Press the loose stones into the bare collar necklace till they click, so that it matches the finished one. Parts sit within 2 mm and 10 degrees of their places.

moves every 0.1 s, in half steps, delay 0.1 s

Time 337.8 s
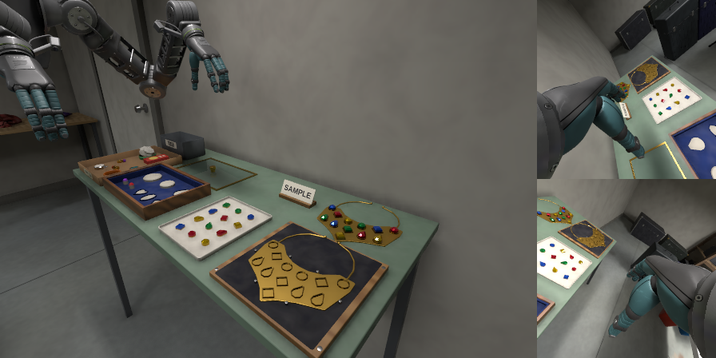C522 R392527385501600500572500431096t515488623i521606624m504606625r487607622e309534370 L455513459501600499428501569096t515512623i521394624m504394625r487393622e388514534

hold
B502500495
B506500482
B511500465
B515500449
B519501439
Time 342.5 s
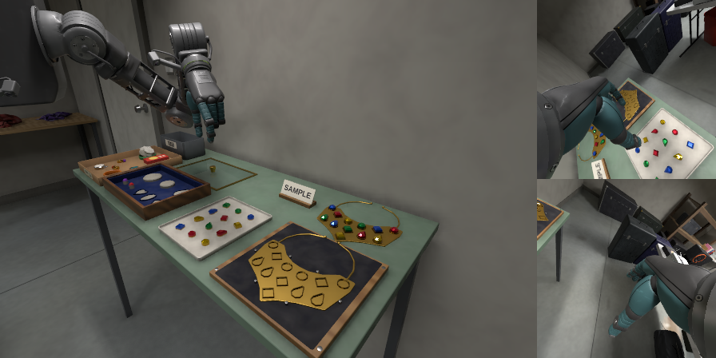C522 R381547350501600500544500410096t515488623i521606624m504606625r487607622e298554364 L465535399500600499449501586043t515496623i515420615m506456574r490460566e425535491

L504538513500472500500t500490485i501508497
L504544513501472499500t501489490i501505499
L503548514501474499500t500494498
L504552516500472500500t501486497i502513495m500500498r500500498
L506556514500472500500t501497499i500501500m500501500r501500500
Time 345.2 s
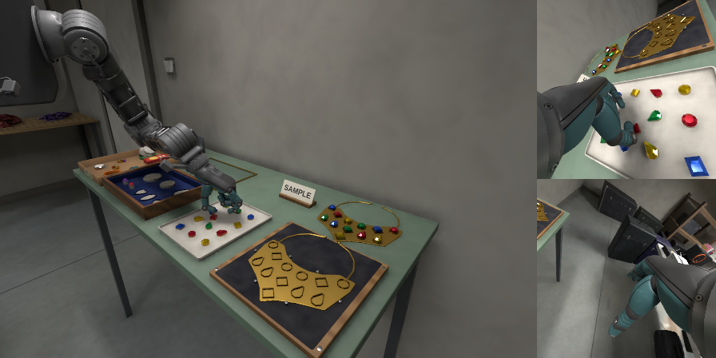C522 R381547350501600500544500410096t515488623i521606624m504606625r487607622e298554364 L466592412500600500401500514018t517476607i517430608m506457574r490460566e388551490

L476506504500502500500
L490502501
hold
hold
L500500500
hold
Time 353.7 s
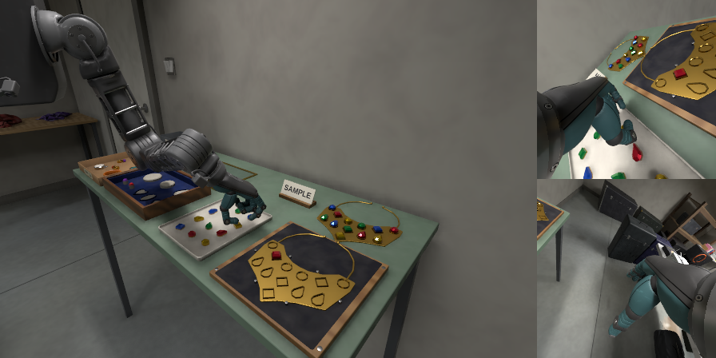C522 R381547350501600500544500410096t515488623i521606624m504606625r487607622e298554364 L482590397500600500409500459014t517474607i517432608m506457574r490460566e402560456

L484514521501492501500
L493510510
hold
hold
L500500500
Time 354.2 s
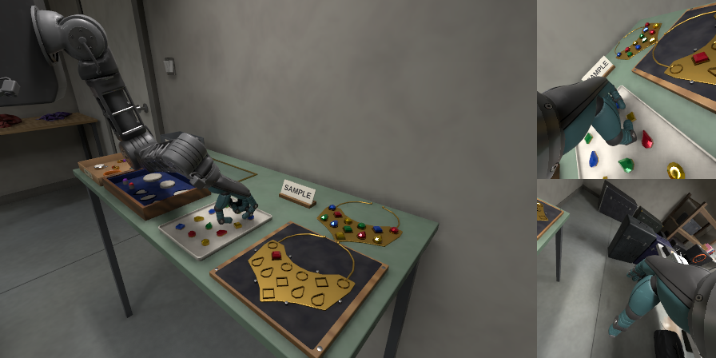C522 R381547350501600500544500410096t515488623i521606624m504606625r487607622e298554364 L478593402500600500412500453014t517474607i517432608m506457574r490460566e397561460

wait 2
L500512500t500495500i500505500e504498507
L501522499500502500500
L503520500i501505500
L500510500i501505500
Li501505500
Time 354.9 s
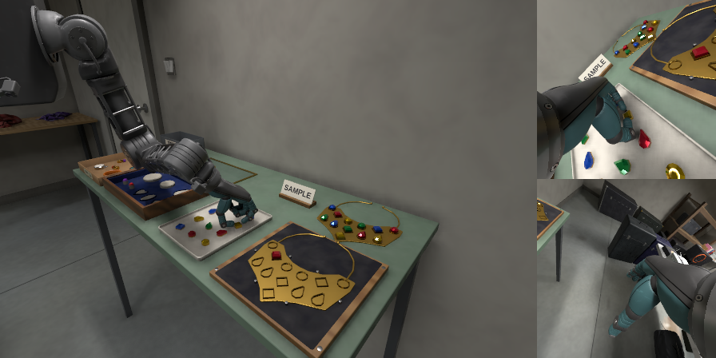C522 R381547350501600500544500410096t515488623i521606624m504606625r487607622e298554364 L479596402500600500411500454008t517469607i518436608m506457574r490460566e397561461

Lt500503500i500505500
Lt500504500
Lt500498498i500502498m500500499
Lt501494498i501504497m500500497r500500497
L500498497
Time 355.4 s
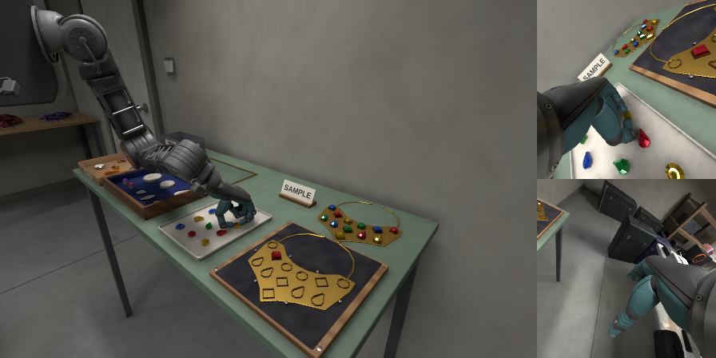C522 R381547350501600500544500410096t515488623i521606624m504606625r487607622e298554364 L478596402500600500411500454007t517471606i518442608m506457574r490460566e397561461

L503480489500502500500t500496499m500500497r500500497
L507462479500506500500t500496498i501505498m500500497r500500497
L516462459500510500500t500495497i501507497m500500497r500500497
L522474439500512500500t500494497m500500497
L527486420500516500500t500493496i501508496m500500497r500499497
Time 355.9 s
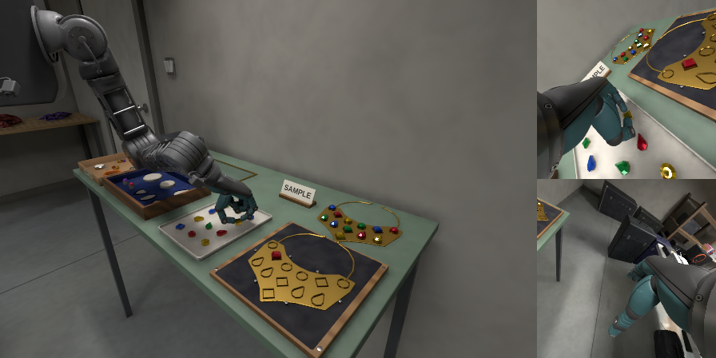C522 R381547350501600500544500410096t515488623i521606624m504606625r487607622e298554364 L480590398500600500409500458005t518468607i518441608m506457569r490460561e401561457

L532492404500522500500
L536496397499524499500t500492496i502509496m500500497r500499497e550484437
L536500394499522499500e547480434
L534502396500522500500
L533500397500522500500m500499498r500499499
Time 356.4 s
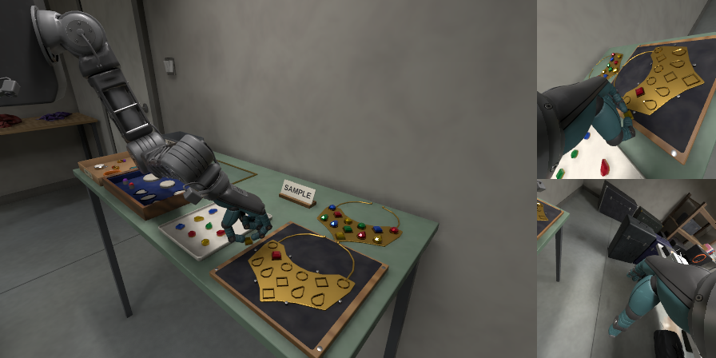C522 R381547350501600500544500410096t515488623i521606624m504606625r487607622e298554364 L489588372500600501403500476005t518468607i519441608m506456565r490458557e413557440

L533500403499522499500
L532504412497520500500
L523506432497516500500
L516504451499512499500
L509504472
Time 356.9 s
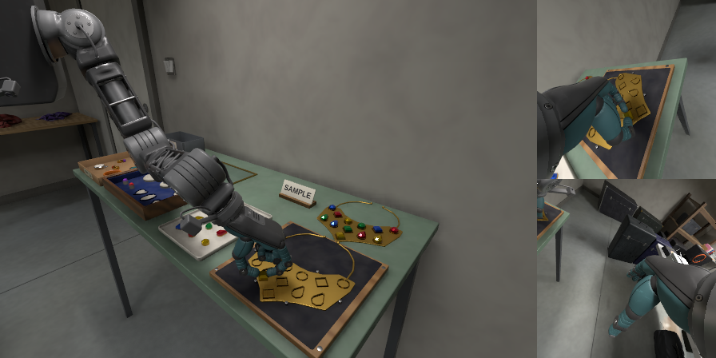C522 R381547350501600500544500410096t515488623i521606624m504606625r487607622e298554364 L497589347500600500400500494005t518468607i519441608m506456563r490457556e421550422

L504502484499504501500
L501502493499502501500
hold
hold
hold
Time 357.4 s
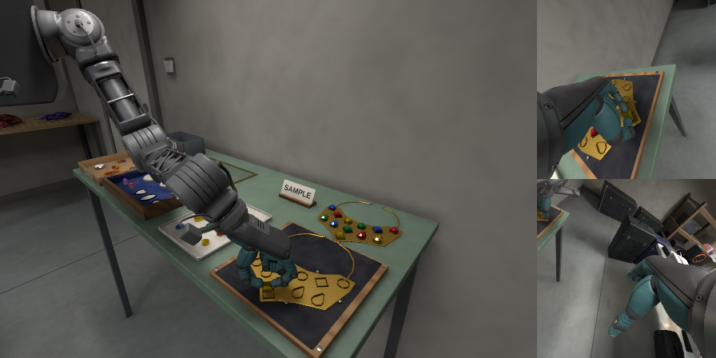C522 R381547350501600500544500410096t515488623i521606624m504606625r487607622e298554364 L498589343500600500400500498005t518468607i519441608m506456563r490457556e422548419

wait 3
L503506500500498500500
L504512501500496500500
L503512500
L500512500
L499512501
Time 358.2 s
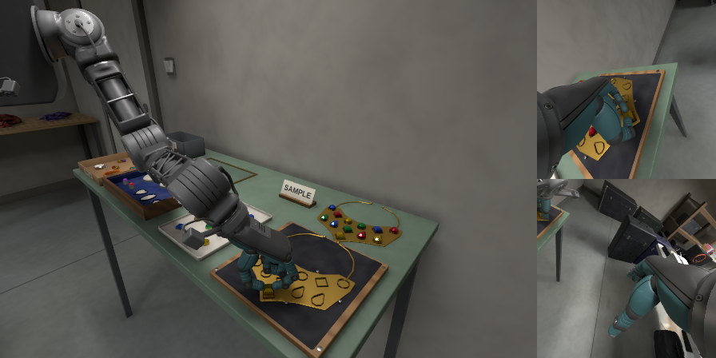C522 R381547350501600500544500410096t515488623i521606624m504606625r487607622e298554364 L499591343500600500400500496005t518468607i519441608m506456563r490457556e422547418

L497514503
L493520507
L489530508
L489530508
hold
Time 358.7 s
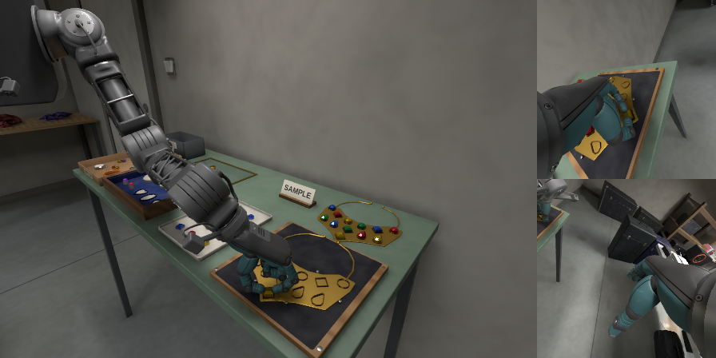C522 R381547350501600500544500410096t515488623i521606624m504606625r487607622e298554364 L499593343501600499400501496005t518468606i519440608m506456563r490457556e421548419

hold
L496514504t500494498i500507498
L500502500t500498499i500503499
L501496499t500501500i500499500
L501490501t500504501i500497500
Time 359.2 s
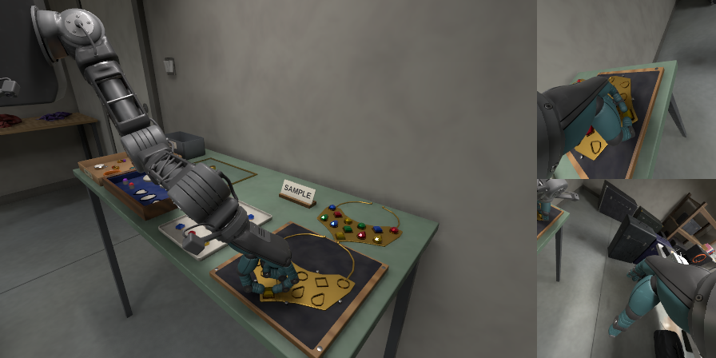C522 R381547350501600500544500410096t515488623i521606624m504606625r487607622e298554364 L499593343500600500400500496005t518468606i518440608m506456563r490457556e422548418

L496482507t500506501i500495500
L487478515500502500500t500505500i499493500m500501505r500501504
L473484530500504500500m500500506r500502506
L462490541500506500500i499497500m500500507r500502507e484528555
L449494556500508500500m500500506r500501505e477532573
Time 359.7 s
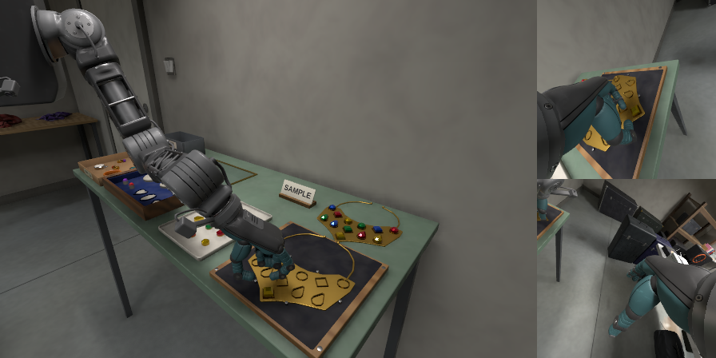C522 R381547350501600500544500410096t515488623i521606624m504606625r487607622e298554364 L495589347500600500400500498014t518474606i518433608m506456568r490459561e420550423

L440496568500510500500t499500500m500501505r500500504
L435498573501510501500
L433500572501510501500m500500502
L433500572500510500500
L436502572500510500500
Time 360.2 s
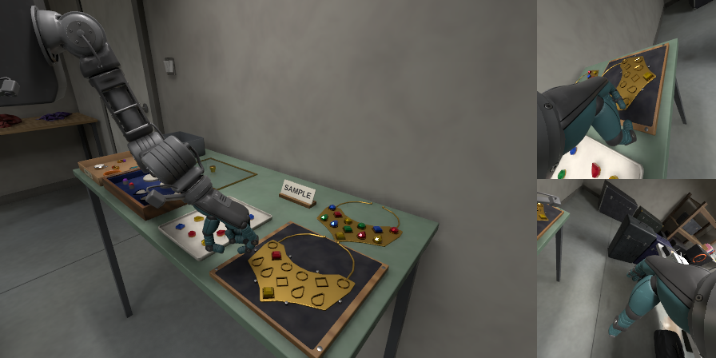C522 R381547350501600500544500410096t515488623i521606624m504606625r487607622e298554364 L478588366500600500400500507014t517474606i518432608m506457574r490459566e411558445

L439508569501510501500e461502586
L445514561501508501500e466496579
L457516548500506500500
L469518534500504500500
L480514520501504501500
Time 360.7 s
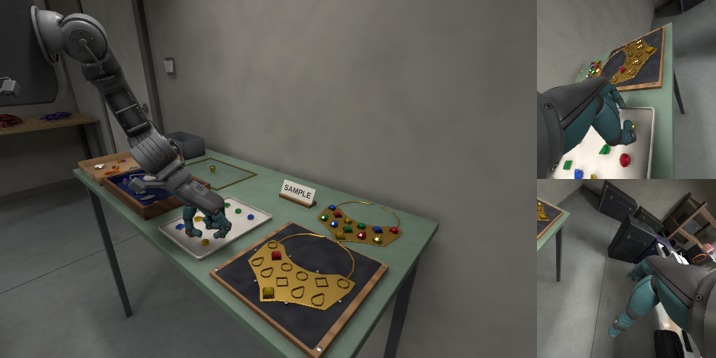C522 R381547350501600500544500410096t515488623i521606624m504606625r487607622e298554364 L463591382501600500401501515014t517474606i518432608m506456574r490459566e400559467

L490510510
L499504504
hold
hold
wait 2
L500512500t500495500i500505500
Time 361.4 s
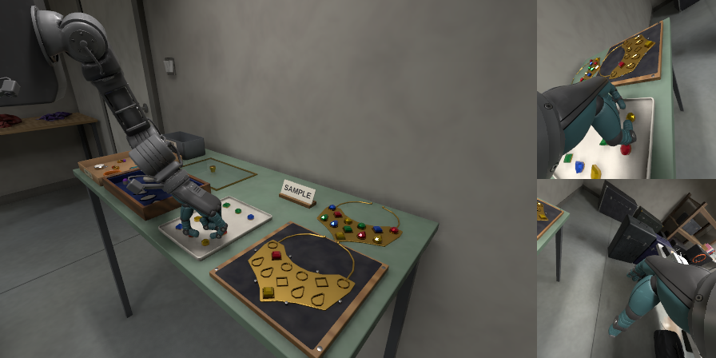C522 R381547350501600500544500410096t515488623i521606624m504606625r487607622e298554364 L461593384500600500401500516014t517474606i518432608m506456574r490459566e398558471

L501522499500502500500
L500520500t501496500
L500510500t501498500i501505500
L500504500i501505500
Lt500503500i501505500
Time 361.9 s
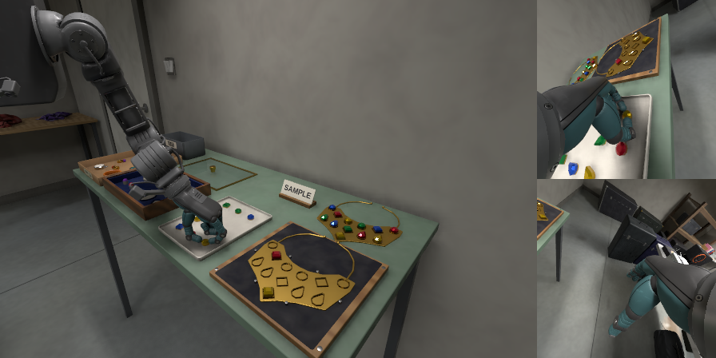C522 R381547350501600500544500410096t515488623i521606624m504606625r487607622e298554364 L462596384500600500401500517006t518469606i518438608m506457574r490459566e397558471

Lt500501499i500501499
Lt500497498i500502498m500500498r500500498
Lm500500497r500500497
L501498499t500495499i500503499
L507480496i501505498m500500497r500500497
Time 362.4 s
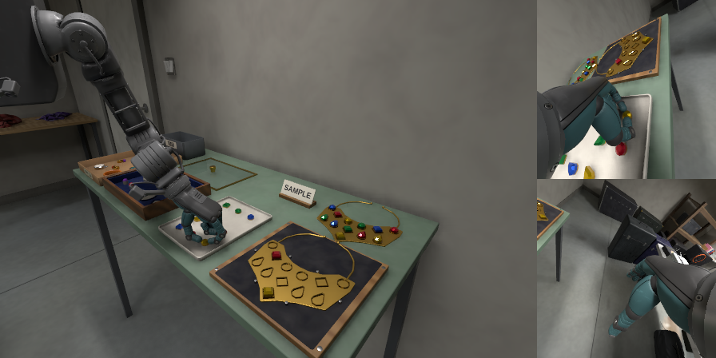C522 R381547350501600500544500410096t515488623i521606624m504606625r487607622e298554364 L462596384500600500401500517006t518468606i518439608m506456572r490459564e397558471

L517460492t500496499i501506498m500500497r500500497
L533460482t500495498i501507497m500500497
L548474475500502500500t500494497i501508497m500500497r500499497
L564486465t501493496i502508496m500500497
L575492459499504499500e555492454
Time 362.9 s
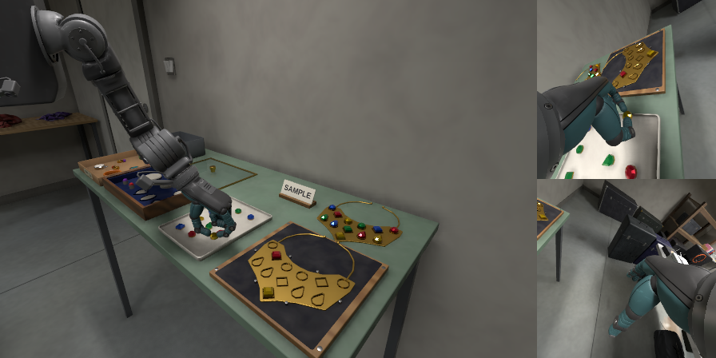C522 R381547350501600500544500410096t515488623i521606624m504606625r487607622e298554364 L472589379500600500402500518005t518468607i518440608m507456567r490459559e406558463

L582496458t501492496i502509495m500500497r500499498e558488451
L582498458500502500500
L581500457500502500500
L581500457499504499500m500499498r500499498
L575502459
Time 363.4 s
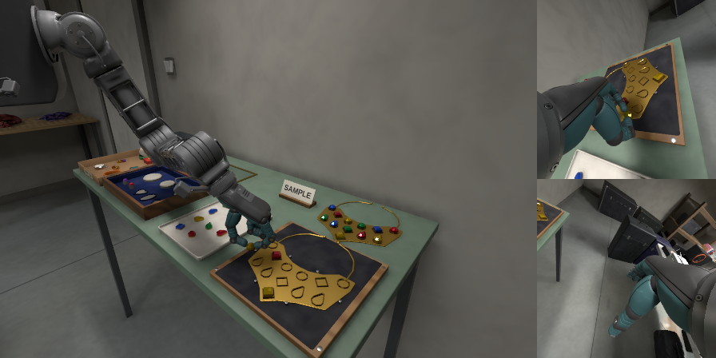C522 R381547350501600500544500410096t515488623i521606624m504606625r487607622e298554364 L492588368500600500402500520005t518468607i519440608m507456564r490458557e418555451

L569502465500502500500
L554504472500502500500
L538504479499502499500
L523504489
L511502494
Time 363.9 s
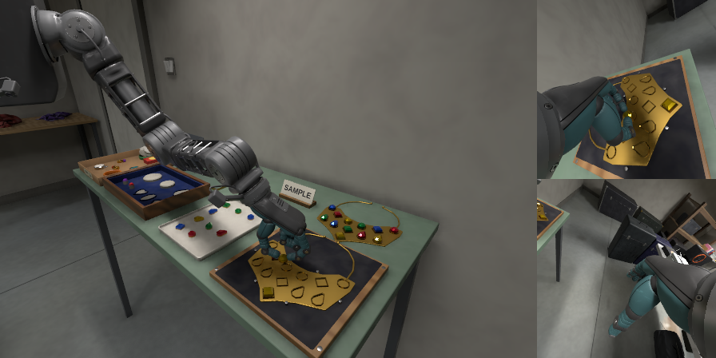C522 R381547350501600500544500410096t515488623i521606624m504606625r487607622e298554364 L507589360500600500403500522006t518468607i519440608m507455563r490457556e427549438

hold
hold
L500500500
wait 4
L501510501
L500518503500498500500
